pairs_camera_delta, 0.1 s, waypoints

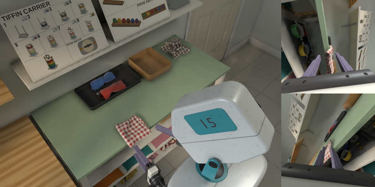R 98 190 1357, -87 -32 37, 25 37 89, 23. L -23 310 1300, -54 -62 57, 0 -68 -74, 65. Base. Camera 1942, 0 -67 -74

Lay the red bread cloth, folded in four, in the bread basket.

R: position x=+3 y=+15 z=-5 rotation rx=-11.0 ry=-3.3 rz=+10.4 | L: position x=+1 y=+0 z=+0 rotation rx=-0.2 ry=-0.3 rz=+0.5 | base forward=+0 left=+0 turn_left=+0.0
